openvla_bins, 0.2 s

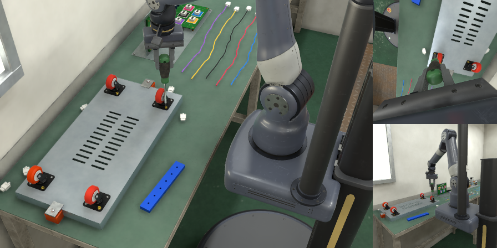R -66 -180 1412, 0 71 70, -99 10 -11, 31. Base. Camera 1049, 0 -71 -70

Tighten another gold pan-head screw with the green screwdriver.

129 128 128 130 66 67 49 128 128 128
